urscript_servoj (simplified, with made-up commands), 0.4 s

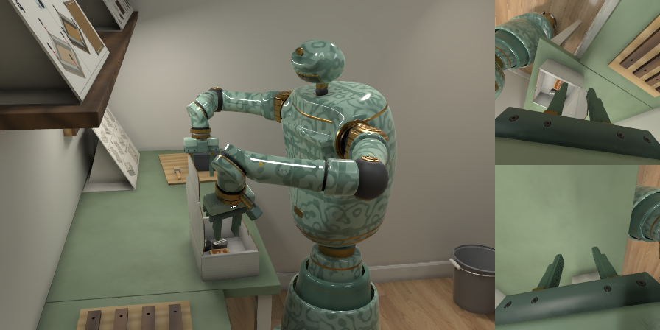R joints 95 59 -81 127 125 -104 19, 417 -210 141, 2 15 -99, -99 15 0, 53. L joints 110 62 -93 89 147 -106 -22, 518 323 191, -5 -35 -94, 99 10 -9, 36. Torso joints 259. Base. Camera 900 1402 766, -35 -88 -33, -93 37 2
right: servoj([1.6589, 1.0336, -1.4135, 2.2083, 2.1774, -1.8221, 0.3266])
right: rq_move(132)
left: servoj([1.9184, 1.0757, -1.6302, 1.5595, 2.5644, -1.8500, -0.3762])
left: rq_move(172)
set_torso([0.259])
set_base([0.000, 0.000, 0.0000])

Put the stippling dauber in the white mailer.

right: servoj([1.5745, 1.3818, -1.3349, 2.1213, 2.2387, -1.8095, -0.1166])
right: rq_move(139)
left: servoj([1.9188, 1.0752, -1.6306, 1.5599, 2.5637, -1.8503, -0.3750])
